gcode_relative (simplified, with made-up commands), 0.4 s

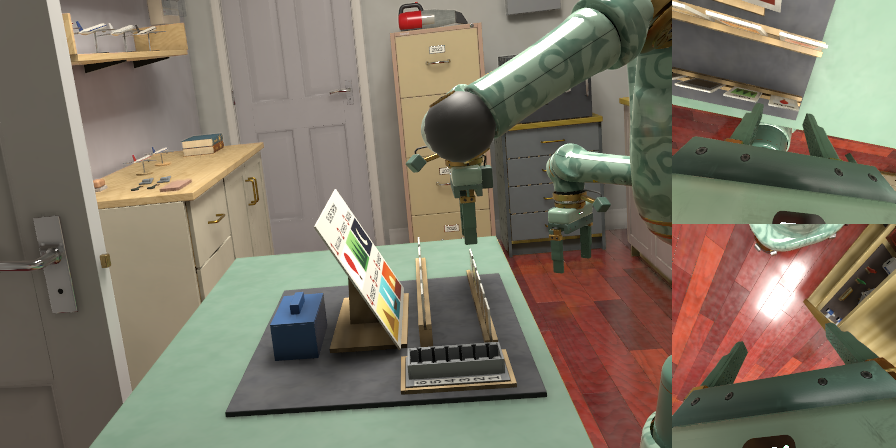R 383 -148 770, 0 0 -100, 0 100 0, 110. L 350 263 937, 0 1 -100, 64 -77 -1, 56. Base. Camera -423 1314 1271, 71 -67 -22, -70 -70 -11

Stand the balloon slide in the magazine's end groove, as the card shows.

T2 G91 G1 X-1.0 Y-0.7 Z-22.3
